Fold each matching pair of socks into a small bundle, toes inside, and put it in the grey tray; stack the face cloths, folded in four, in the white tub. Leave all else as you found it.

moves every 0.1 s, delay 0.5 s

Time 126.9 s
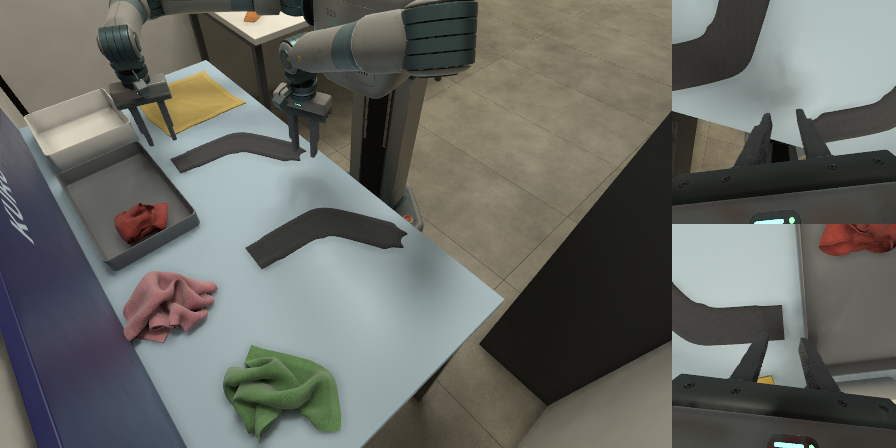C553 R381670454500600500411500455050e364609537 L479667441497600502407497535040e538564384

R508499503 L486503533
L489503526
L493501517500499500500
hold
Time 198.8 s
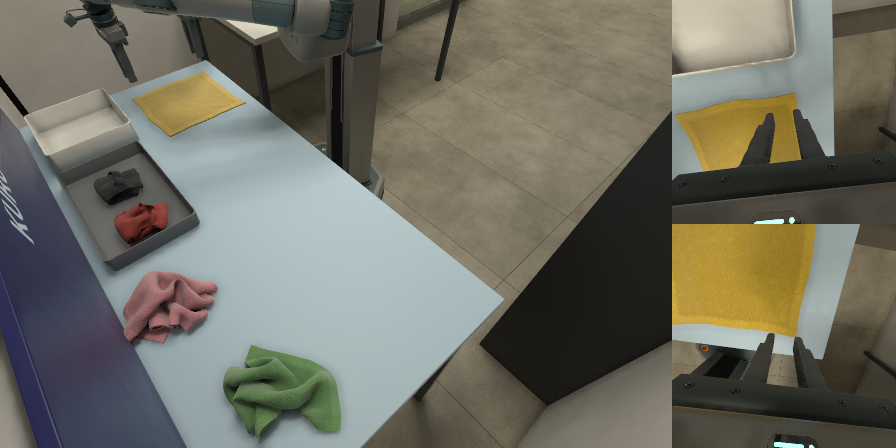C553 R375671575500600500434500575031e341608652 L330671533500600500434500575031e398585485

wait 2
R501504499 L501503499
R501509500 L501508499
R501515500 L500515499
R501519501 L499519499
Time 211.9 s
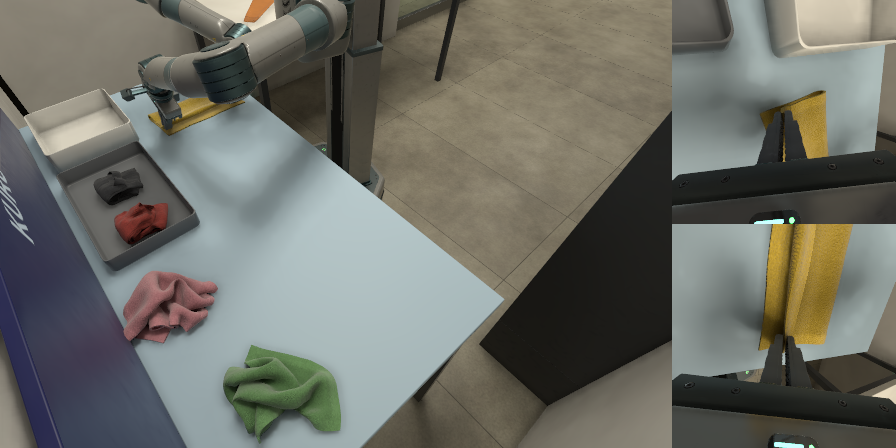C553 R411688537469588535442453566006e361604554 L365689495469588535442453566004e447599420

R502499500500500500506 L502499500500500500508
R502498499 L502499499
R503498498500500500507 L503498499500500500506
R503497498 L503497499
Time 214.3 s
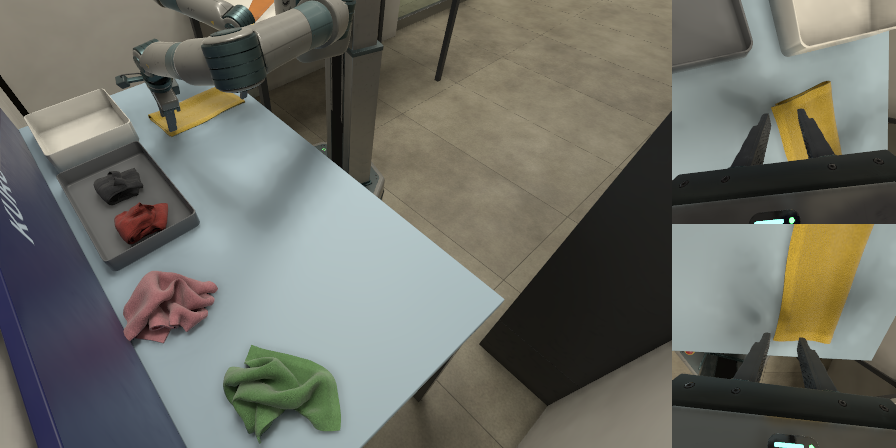C553 R417679530477594525429466562045e362600554 L371679487475592529449462577045e453591418

hold
R496499505499496498500 L501498501499503501500
R491498509498493497500 L502498502497507501500
R485498514497488495500 L503497502496511502500
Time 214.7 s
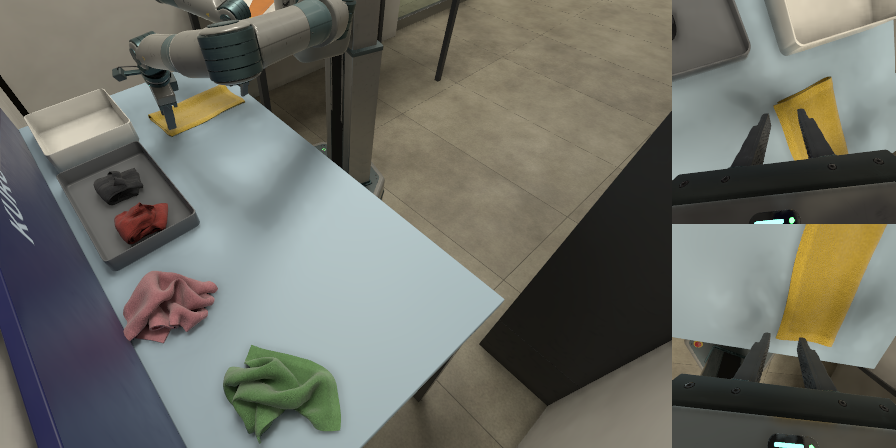C553 R418677529481596521425472560045e359599557 L372677486478594526452466581045e452589419

R480497519496486493503 L504497503495514502503
R476497522495483492500 L505496502495516503500
R474496524495481492500 L506496502494518503500
R473496525494479491500 L506495502494520503500
R472496525494478491500 L507495502493521503500e498496502
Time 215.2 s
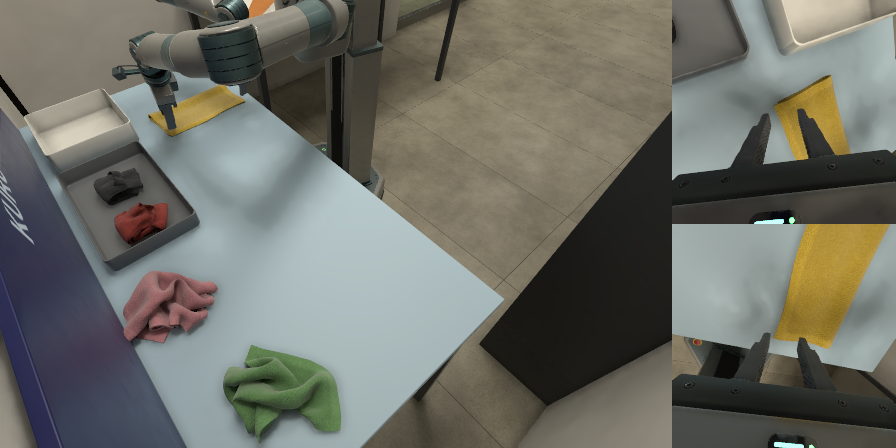C553 R416677530482597519422474557045e357600559 L372677486478594526455467583045e452589420

R471496525494478491500 L507496503493522503500e496497503
R472496524494477492500 L507496503493522503500e496497503
R474496521494477492500 L507496503494522503500e497498502
R476497518494477493503 L507496503494521503503e497498502
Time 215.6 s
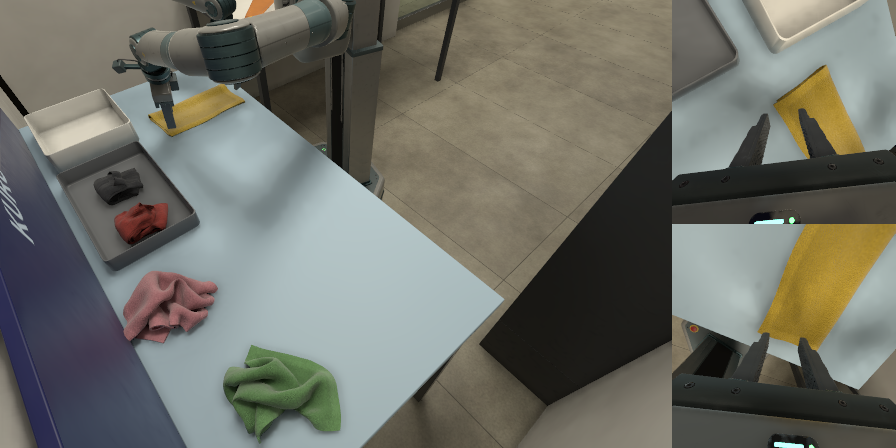C553 R408676537489599510410485540048e347601578 L374676486480595524474471592048e452588420

R479497513495478494500 L508497504494520503500e497497502
R482498509495478495500 L508498506494519503500e497497502
R485499502495478497500 L509499508495519503500
R486500497495478498500 L510500510495519503500
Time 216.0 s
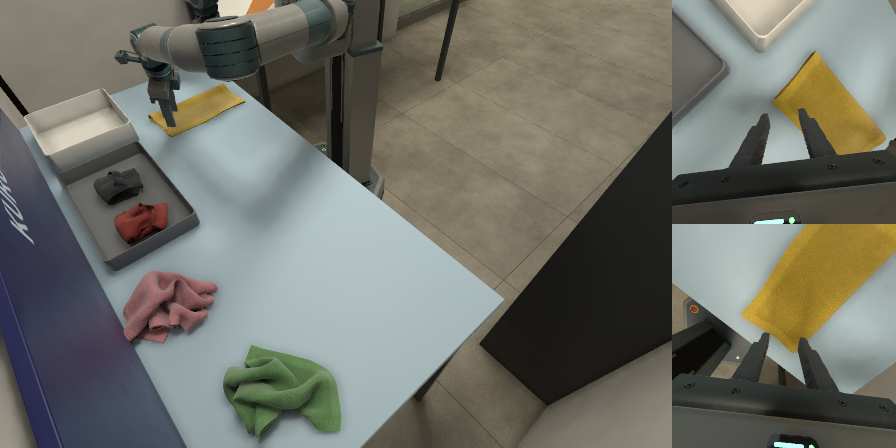C553 R400675544496600503402495521048e341604595 L376675487481596522494477597048e451587420

R485500492495477499500 L511501513495519503500
R482501488494477499500 L513501517495520502500
R480502485494476499500 L514502521495520502500
R478503483493476499500 L515503524496520502500
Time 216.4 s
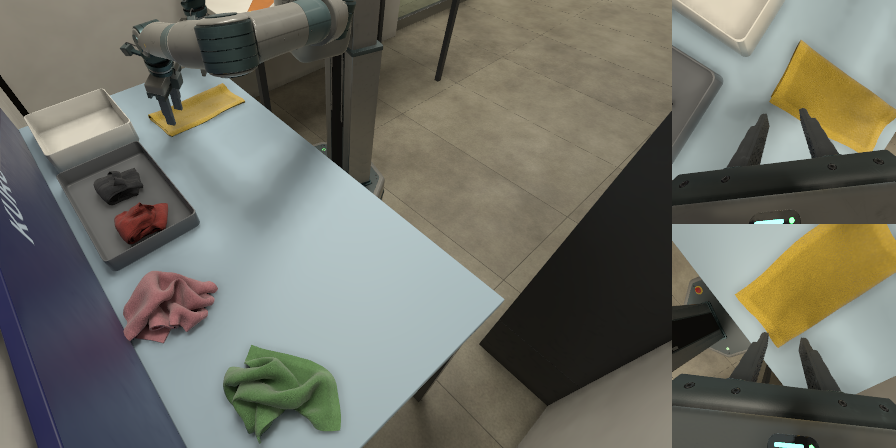C553 R393675547503600496400503494051e337608615 L378675488483597520518484597051e451586421

R477504481494476499500 L516504526496520502500
R476504480493476500500 L516504527496519502500e484497510
R476505480494477500500 L516505528496518502500e483497510
R477505481494479500500 L515505527496517502500e482498511
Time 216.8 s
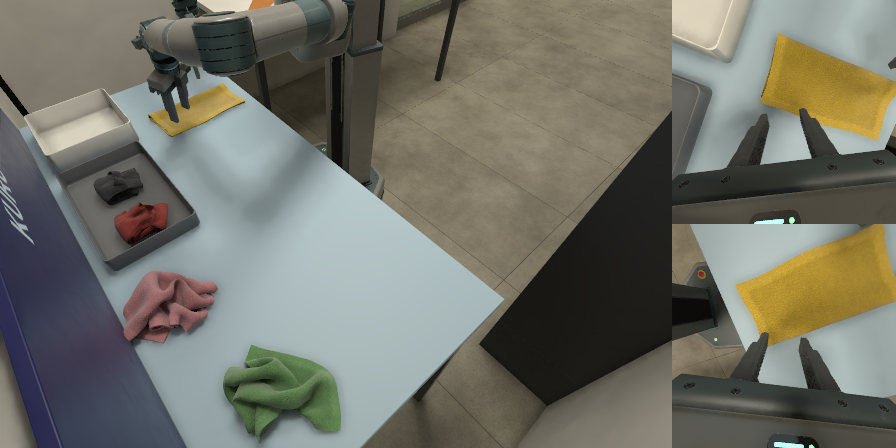C553 R389675545506600492404504473051e337609619 L381675492484597518536489593051e450586422

R479506483495481500500 L514506526497515502500e482498512
R482506485495484500500 L512506523498513501500e483500511
R486507488496488500500 L509507519498510501500
R490508490497492500500 L507507515499507501500
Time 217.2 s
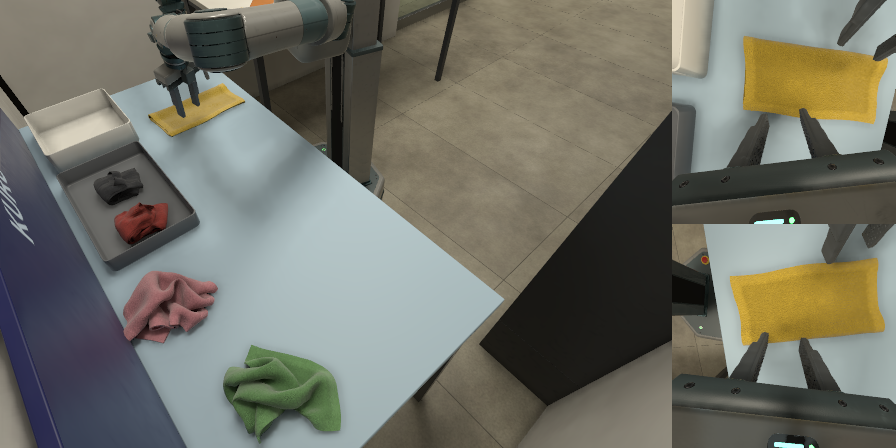C553 R381677538510599488415502447051e337613623 L386677501486598517556494582051e445585425

R493510493 L504510512
R496512494 L502512509
R499516495 L501516507
R501520496 L501520506
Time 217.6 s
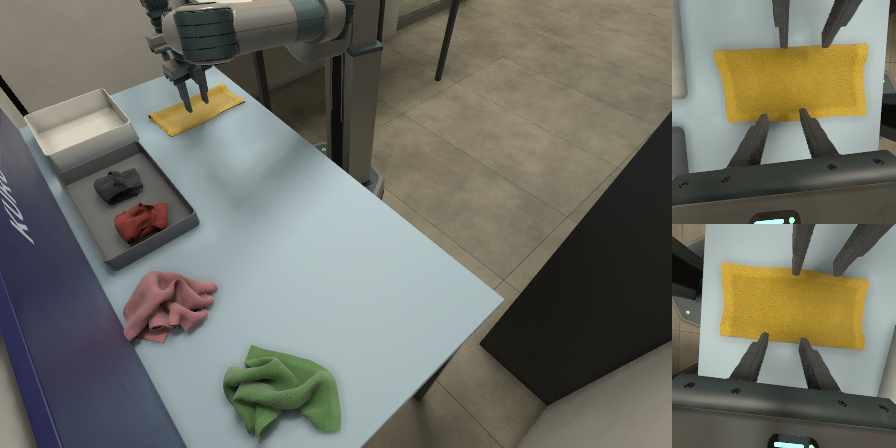C553 R374679533513598485427500432051e337616623 L390679508486598516568498573051e439584428

R502522496 L501522505
R502521496 L500522504
R502518497 L500518504
R502514497 L500514503
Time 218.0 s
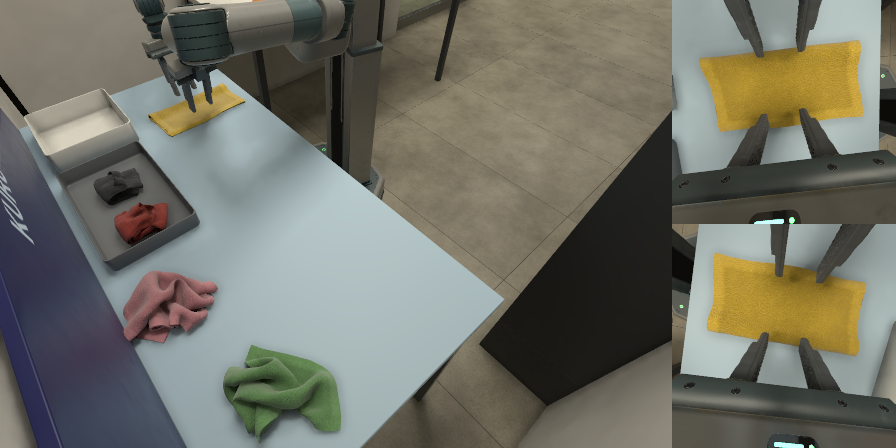C553 R372682531514598484429499429051e337618623 L390682511486598516570498571051e437585429

R502509499500499500497
L501504501500500500497
hold
hold
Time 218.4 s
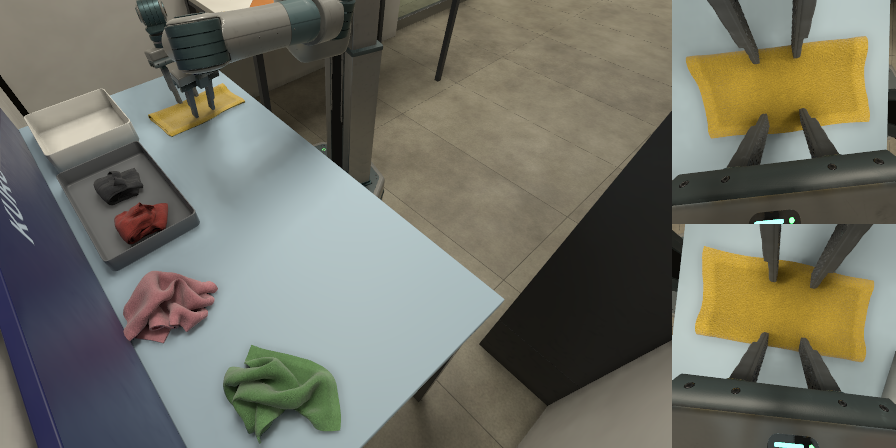C553 R373689530514598484429499429051e338623621 L390689512486598516570498571051e433591430

hold
hold
hold
R501501500500500500496 L501501500500500500496
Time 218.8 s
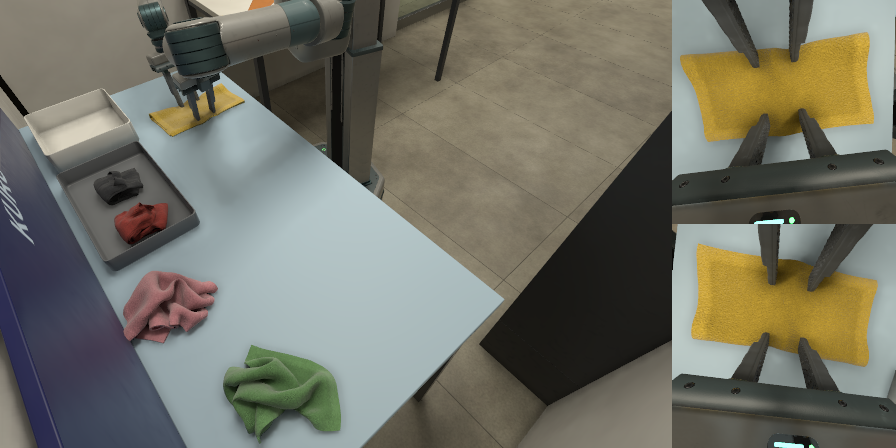C553 R373691529514598484430498429048e338624621 L390691513486598516570498571048e433593431

hold
hold
hold
R501502501501500500494 L501501500500500500493
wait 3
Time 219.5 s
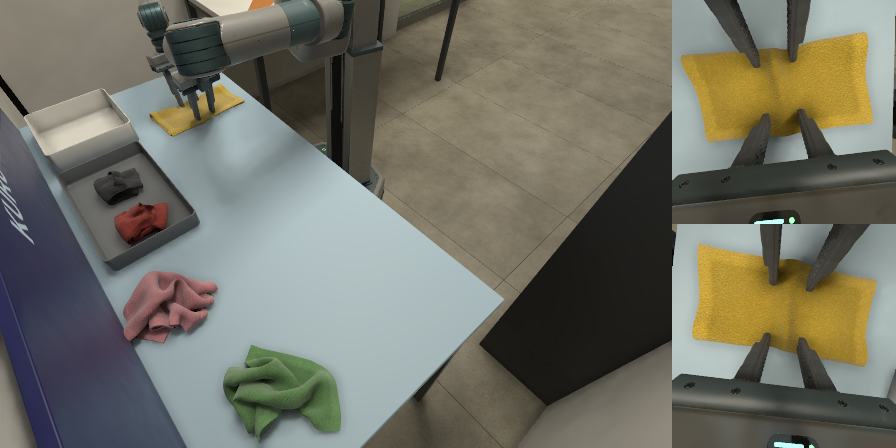C553 R373691529514598484430498429044e338624621 L390691513486598516570498571045e433593431

R501501501500501500495 L501502500499500500496
hold
R501501501500500500495 L501502500499500500495
hold
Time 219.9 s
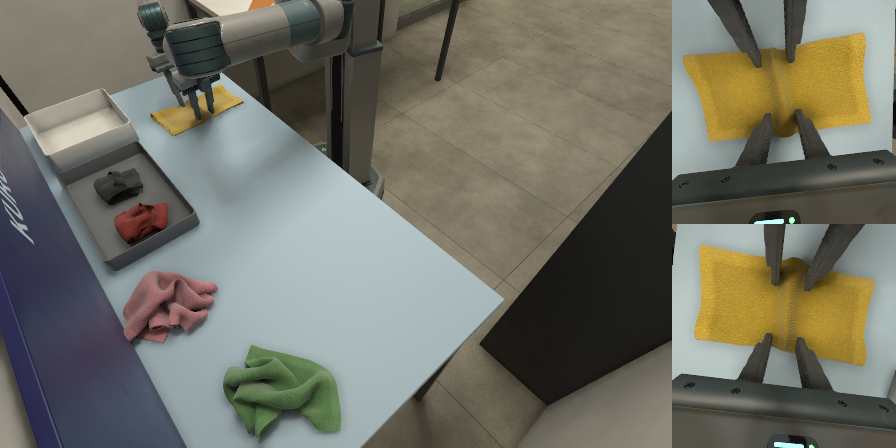C553 R373691529514598484430499429039e338624620 L390691513486598516570498571038e433593431

hold
hold
R501502501500500500494 L501501500500500500494
hold
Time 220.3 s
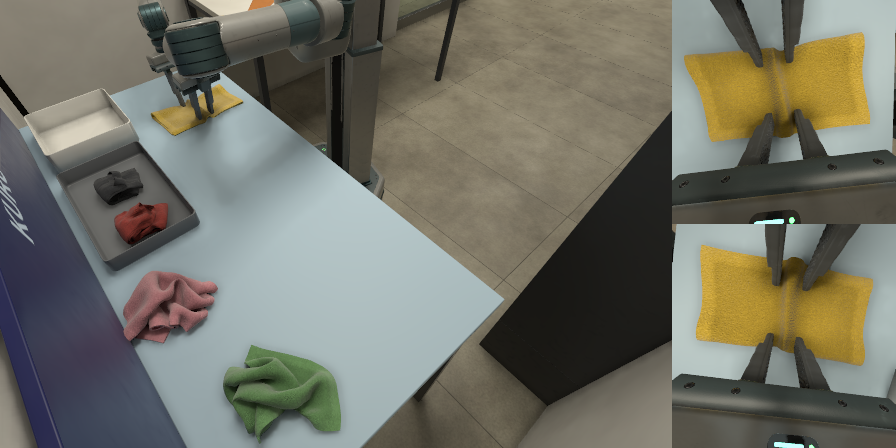C553 R373691529514598484429498429030e338624620 L390691513486598516570499571030e433593431

R501502501500500500494 L500501500500500500495
hold
R501502501501500500494 L500502500500500500495
hold
R501502501501501500493 L501502500500500500493
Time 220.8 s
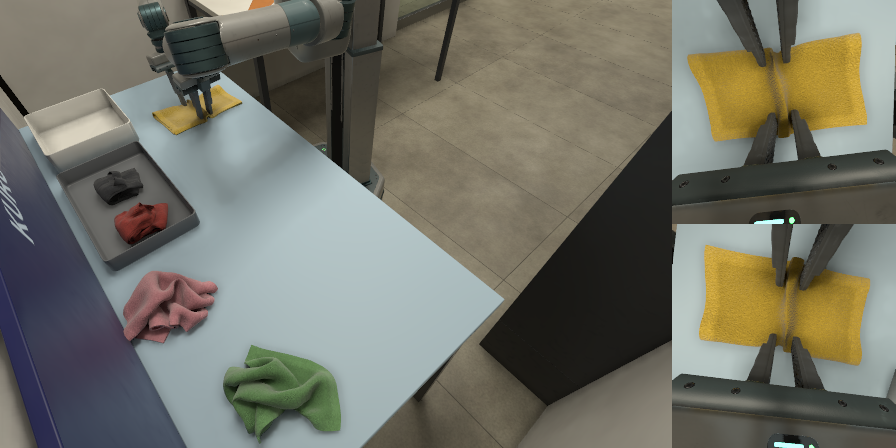C553 R373691529514598484430498429025e338624620 L390691513486598515570499571025e432593431

hold
hold
R501502501500500500500
R501502501500500500493 L501502500500500500493
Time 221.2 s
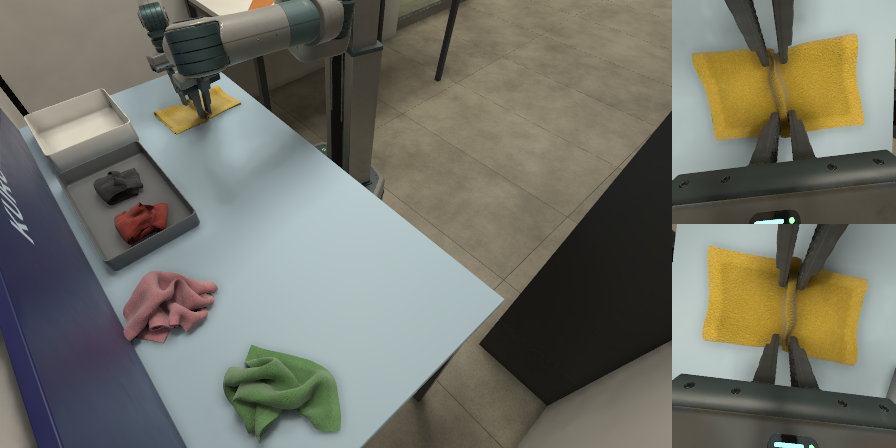C553 R373691529514598484430498429017e338624620 L390691513486598516570499571017e432593431

R501502501500500500493 L501501500500500500493
R501502501500500500494 L501502500500500500494
R501503501500500500494 L501502500500500500494
R501503502501500499495 L501502500500500500494
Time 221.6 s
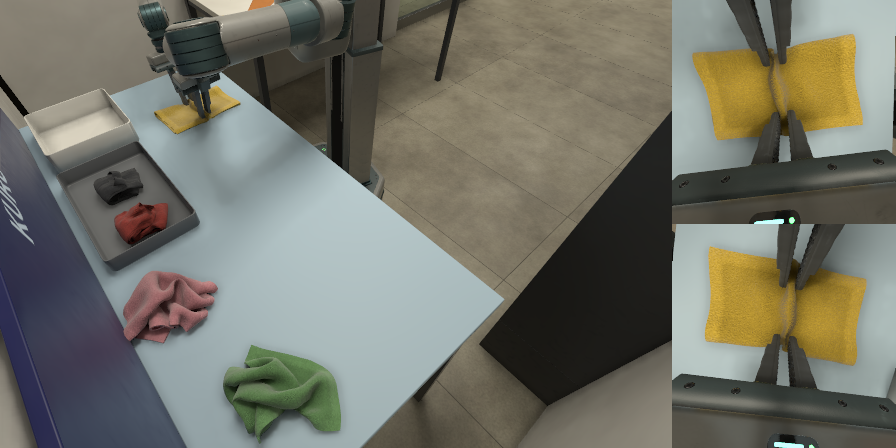C553 R373691529513598484429498429014e338624620 L390691513486598516570499571013e433593431

hold
hold
hold
hold
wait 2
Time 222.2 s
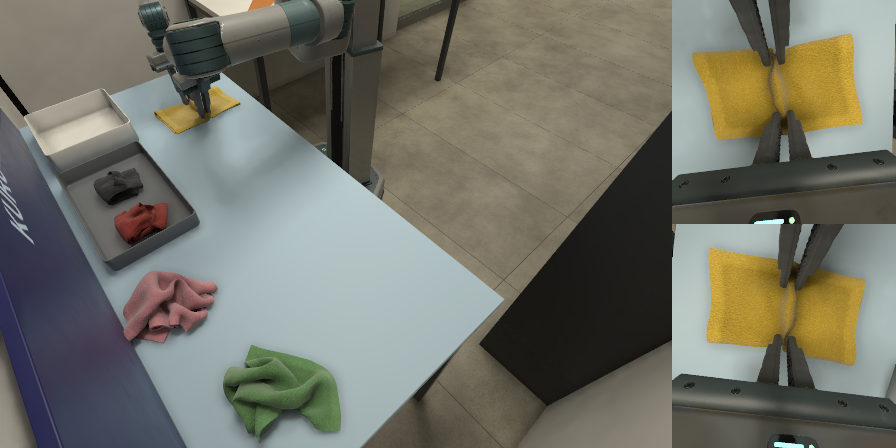C553 R373691529513598484430498429011e338624621 L390691513486598516571499571011e433593431

R501497501 L501496500
R501491501 L500490500
R501484501 L500483500
R502477501 L500476500e505481501
R501471501 L501471501
R501468501 L501468501499500500500
R501466501 L501466501
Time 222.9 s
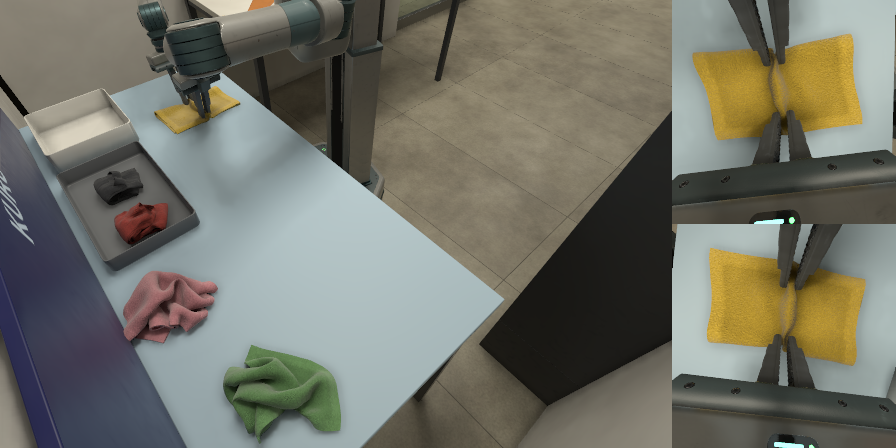C553 R373690529514598484430499429010e338624620 L390690513486598516570498571011e433592431

R500465500e499477497 L501466500
R500465500501500499500 L500465500
R500465500 L500465500
R501466500 L500466500500500501500
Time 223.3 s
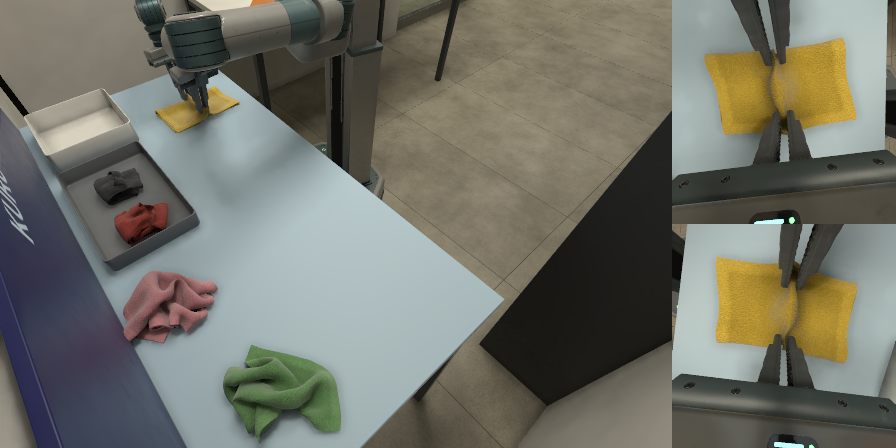C553 R373685529514598485429499429009e338621620 L390685512486598516571499571011e434588431

R500467500 L500467500
R498468500 L498468499499500501500
R496468499499500501500 L495468498499500501500e507481504
R491468497 L491468496498500501500
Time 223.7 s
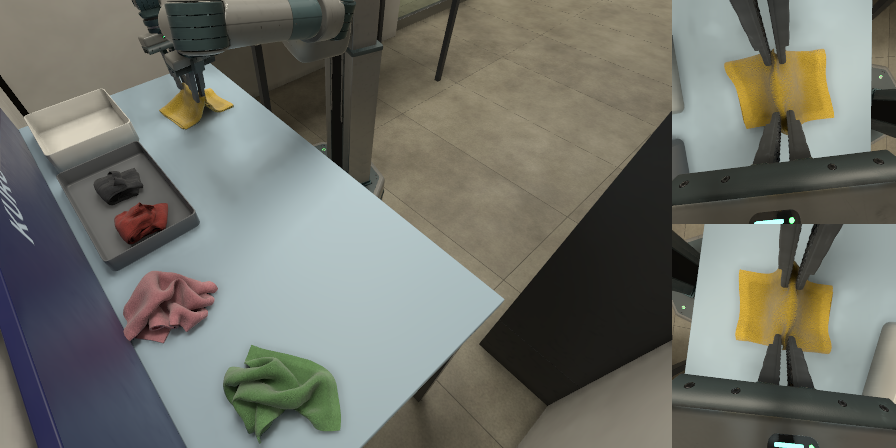C553 R373675529514598485429499429009e337614620 L390675513486598515571499571011e436581431

R487467496498500502500 L487467495498500502500
R482467494498500502500 L482467494498500502500
R479468493498501503500 L478468493497501503500
R475470491497501503500 L475470491497501503500
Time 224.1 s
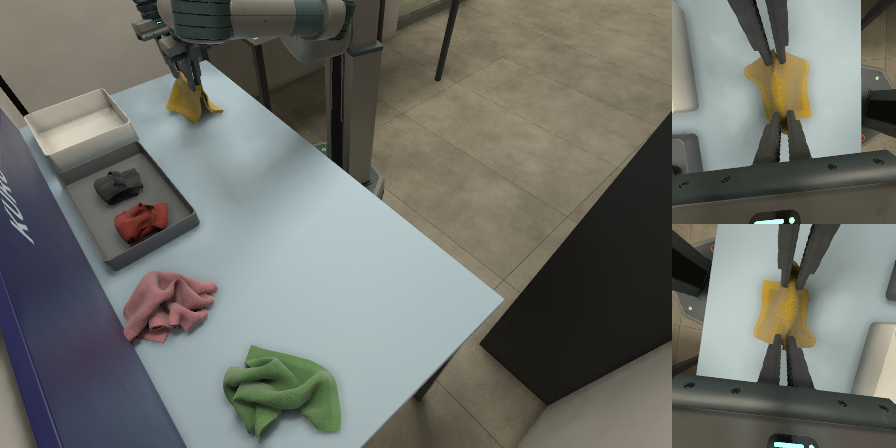C553 R373665529515598485429500429009e337608619 L390665512485598515571500571011e440575431

R473473490497501503500 L473473490497501503500
R472478489497501503500e501489500 L471478489497500503500
R471482489497501504500e501491498 L470483488497500503500
R470488488497501504500e501493496 L469488487497501503500
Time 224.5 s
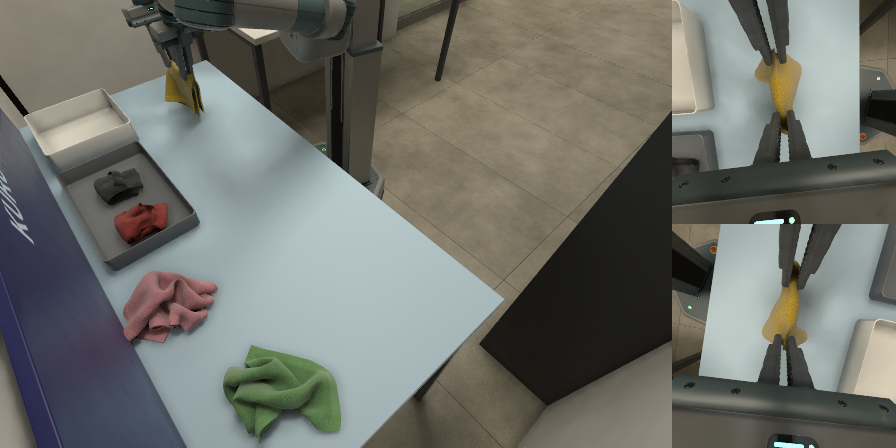C553 R368654527513598484429498429009e337601619 L385654510484598513571502571011e442568433

R468491487497501504500 L468491486497501504500
R465494485497501504500 L465494485497501504500e489502507
R461495484497501503500 L461495483497501504500e488503508
R458496482496501504500 L457496481497501503500e485505509
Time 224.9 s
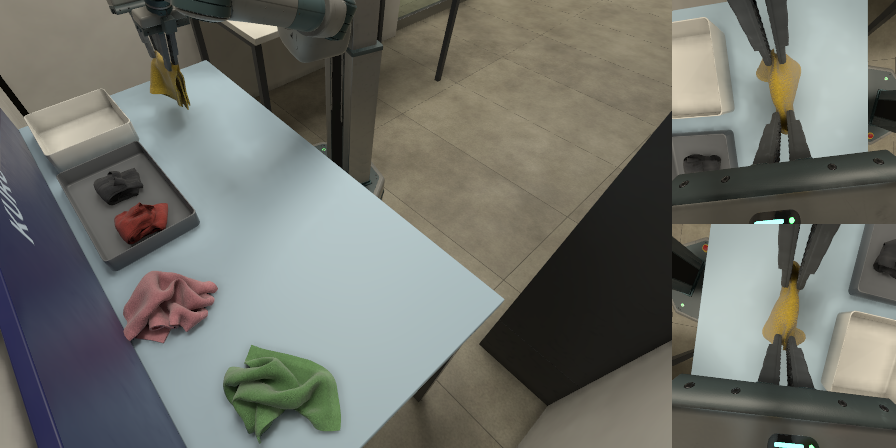C553 R360646524511598481429494430009e338598619 L376646507481598510571506570011e441566435

R455496481496501504500 L455496479497501504500e483507510
R453497479496501504500 L453496478497501504500
R452497478497501504500 L452496477496501504500
R452497477497502504500 L451496476496501504500
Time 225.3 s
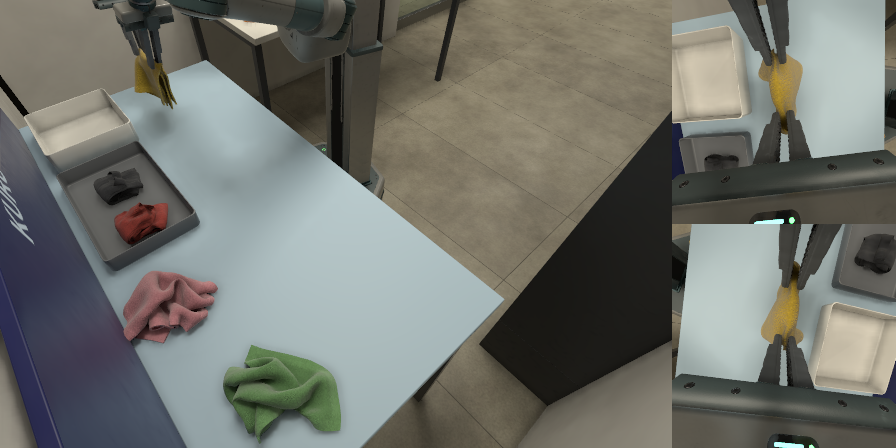C553 R351643521507597478429490431009e338597618 L368643504479597508572510569011e439566436

R452497477496502504500 L451497476496501504500e480510513
R454497477496501504500 L453497476497500504500e480511513
R455497477496501504500 L456498477497500504500e480510514
R459497478497501504500 L459497477497500504500e482510513
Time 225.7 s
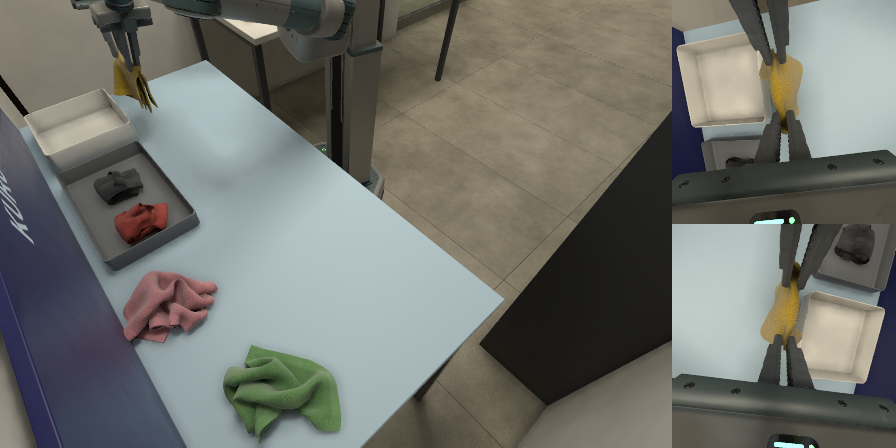C553 R337642515504597475428486432009e338597614 L354642497476597506572514568011e435567439

R462498479497501505500 L462498478497501504500
R466499480497501505500 L466500479497501504500
R468501480497501504500 L468501480497501504500
R470504480497501504500 L470504480497500504500
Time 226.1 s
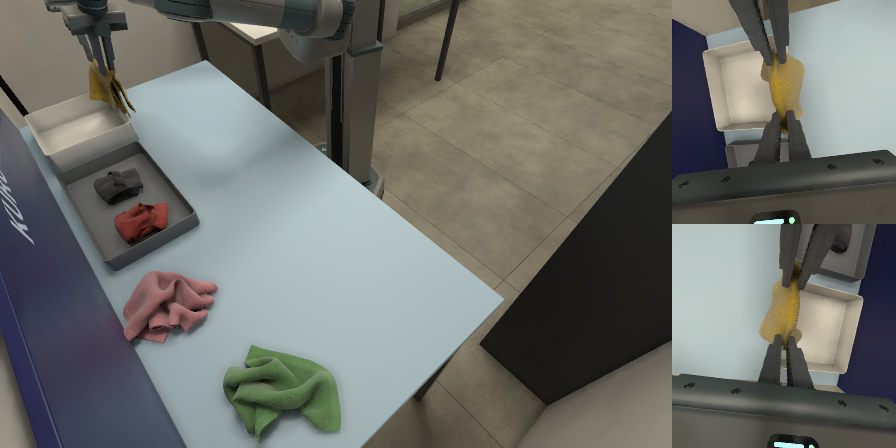C553 R323642508501596472428481433009e339598608 L339642490473596503572519566011e429570442

R471507480497501504500 L471507480497500504500
R472510481497501504500e507504472 L471510480497500504500
R473512481497501504500 L472512481497501504500
R475513483497501504500 L474513481497501503500e485516511
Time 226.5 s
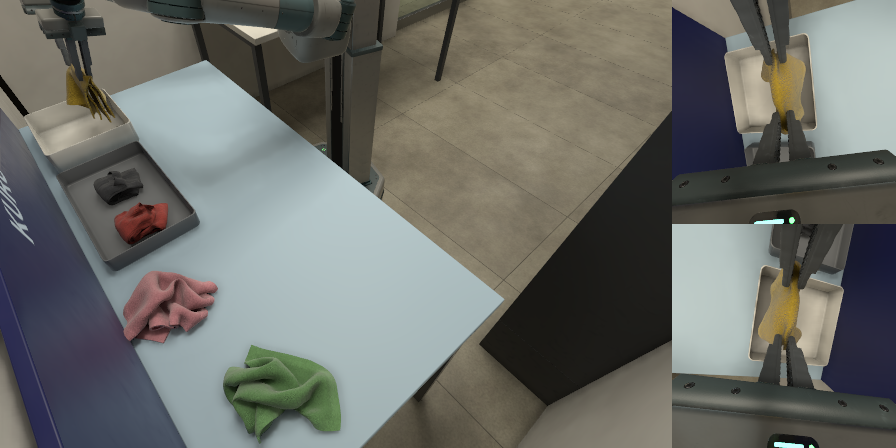C553 R309642500497595469429476434009e341597598 L325642482469595500572523565011e423574447

R476513483497501504500 L476513482497501503500
R479513485497501503500 L478513484497500503500
R481512486498501503500 L480512485497500503500
R484510488498501503500 L484510488
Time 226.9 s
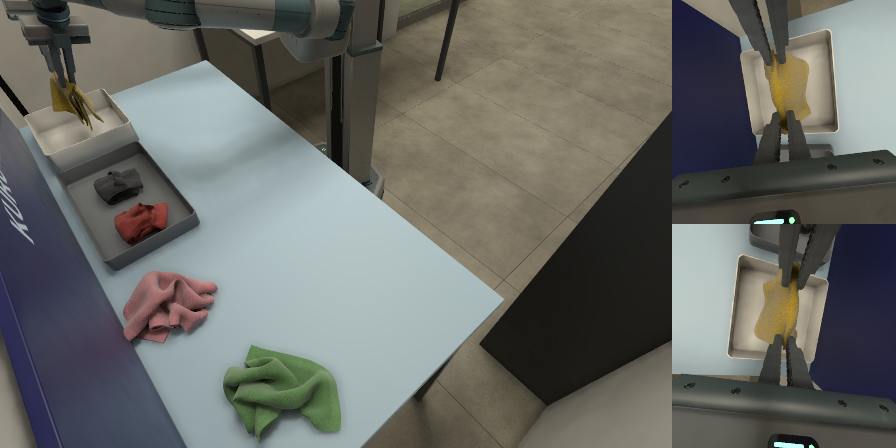C553 R301644494494594467429473435009e342598592 L317644477466594498572527564011e420577448

R487508491 L487508490498500502500
hold
R497502498
R500500500
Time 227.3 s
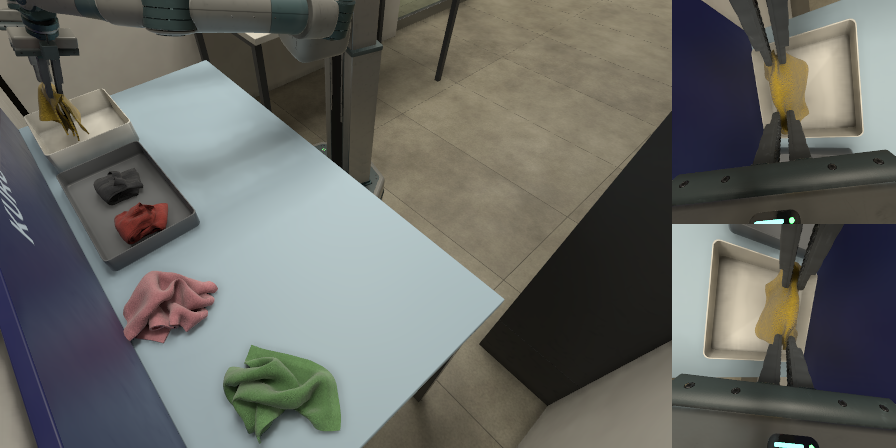C553 R292649488491593464429469437009e345601583 L308648471463593495571531563011e415582452

L501500500
hold
hold
hold
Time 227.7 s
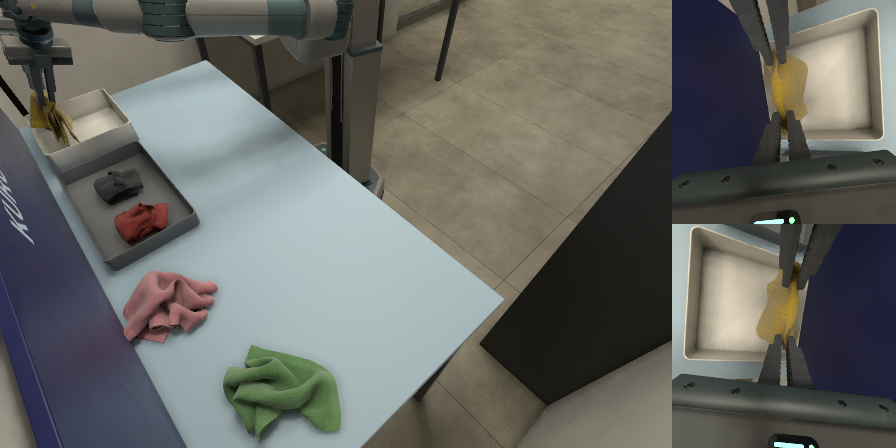C553 R288651485489592463429466438009e346601578 L304651467462592494571534562011e413585453

hold
hold
R502498501
hold
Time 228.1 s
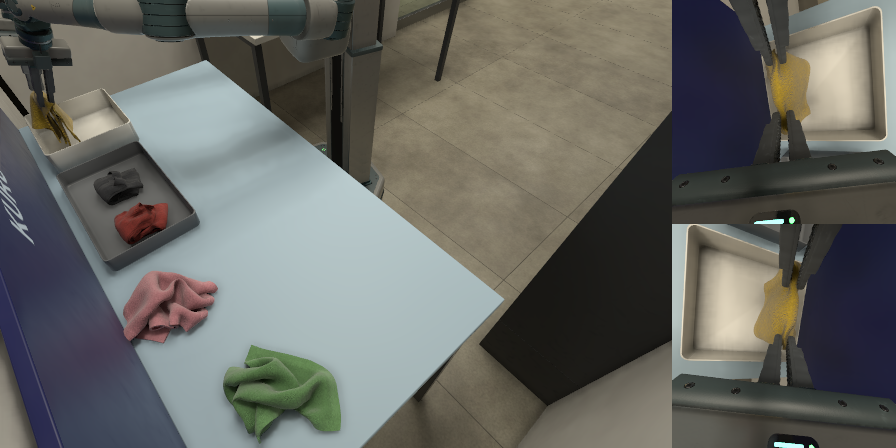C553 R288651485489592463429466438009e347602578 L303651467461592494571534562011e413585453

hold
R502499501499500500500
L502498501
hold
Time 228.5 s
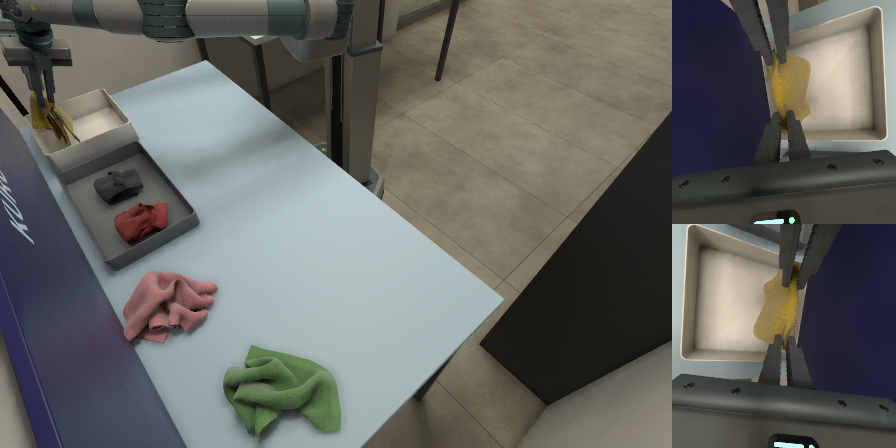C553 R288651485489592463429466438009e347602578 L303652467462592494571534562011e413585453

hold
L502499500
hold
hold
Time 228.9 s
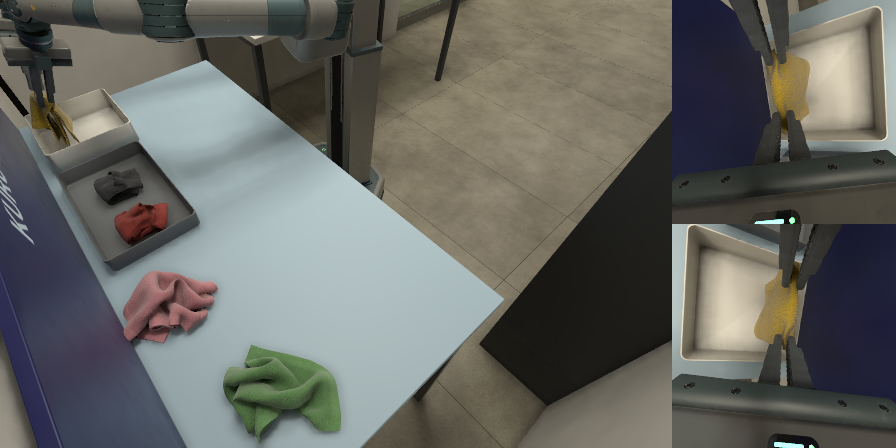C553 R288651485489592463429466438009e347602578 L303652467462592494571534562011e413585453

hold
hold
hold
R501501500499500501500 L500501500499500501500
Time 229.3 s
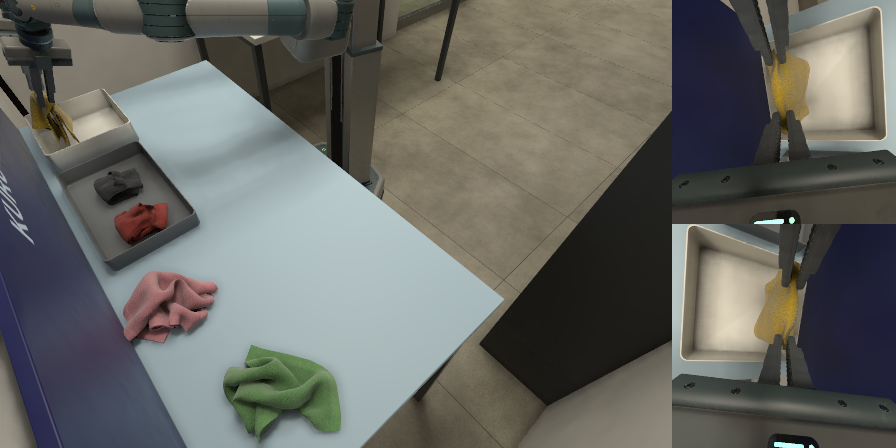C553 R288651485489592462429466438009e346602579 L304651467462592494571534562011e413585453

R500504499498500502500 L500504499498500502500
R499507498497500503500 L499508498497500503500
R498510498497500504500 L498510497497500504500
R497510497496500505500 L497510497497500505500
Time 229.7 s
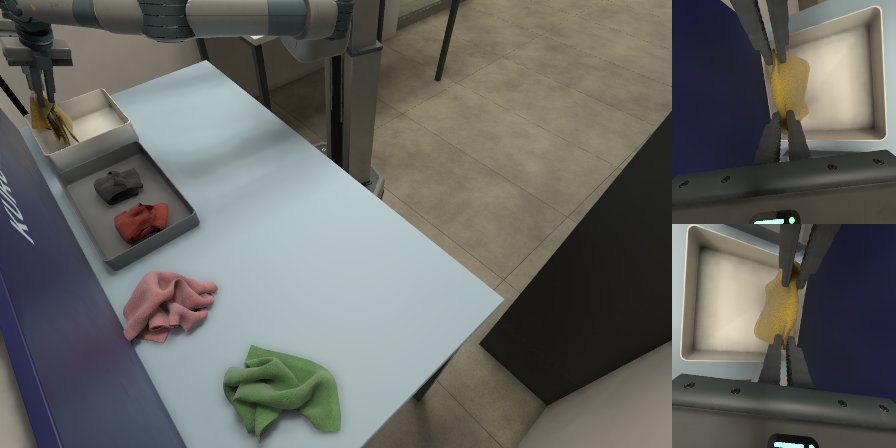C553 R288651485489592462429466438009e346602579 L304651467462592494571534562011e413585453

R497510497496500505500 L497510496496500505500
R496508496495500506500 L496508496495500506500e500504499
R495507495494500507500 L495507495494500507500e500501500
R493505495492500509500 L493505494492500508500
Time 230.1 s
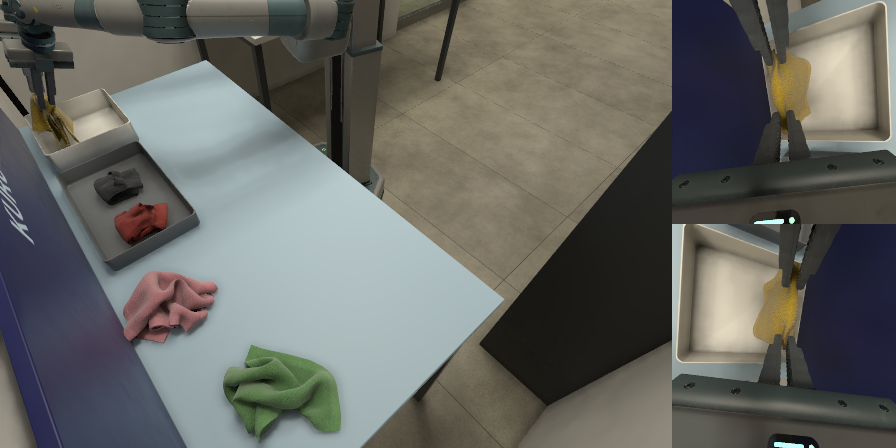C553 R287653484487591460430463439009e345604580 L303654467459591491570537561011e414586452

R493504494492500509500 L493504494492500509500
R495504495492500508500 L494504495493500508500
R496505496494500506500 L496505496495500507500
R499506498496500504500e498508505 L499506498
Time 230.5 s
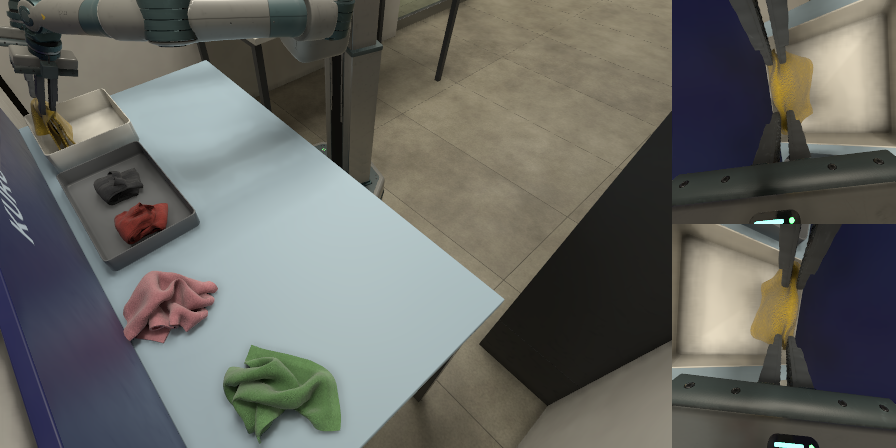C553 R286656483483589457432458440008e344606583 L302657465455588488568543560011e414587451

R502507501e499506505 L502508500
R505509504e498506504 L505509503499500501500
R508511506e498507507 L507510506
R509512508 L509512508
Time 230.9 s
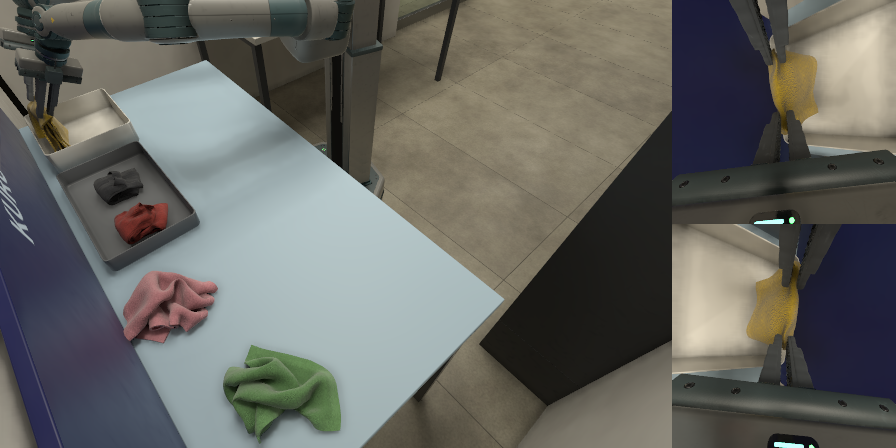C553 R284658481475583450436447444008e342610589 L299658463448583481564553556011e415586450

R510513509 L510513509
R512513510 L512514509
R513515511 L514515510
R515516513501500499500 L515517512501500499500
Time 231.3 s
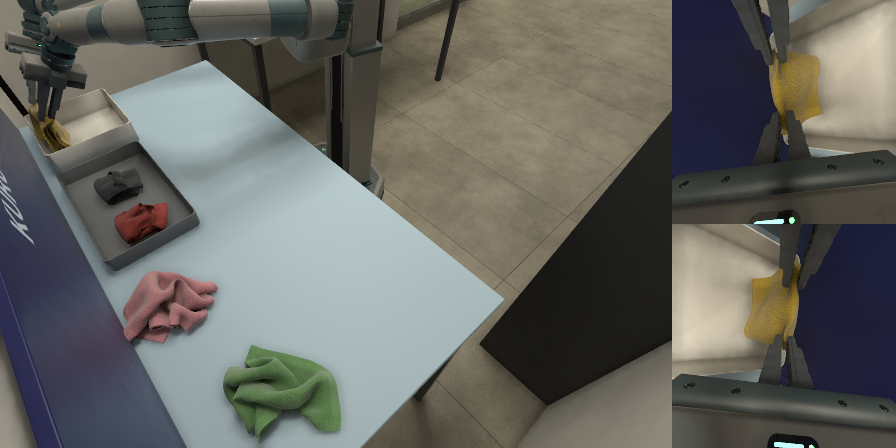C553 R284661481473581448438444445008e341612592 L299661463445581480562556555011e415586450

R516518514 L516518514501500498500
R518519514502500498500 L517518515502500498500
R518519515502500498500 L518518515502500498500e498506500
R518518515502500498500 L518518515502500498500
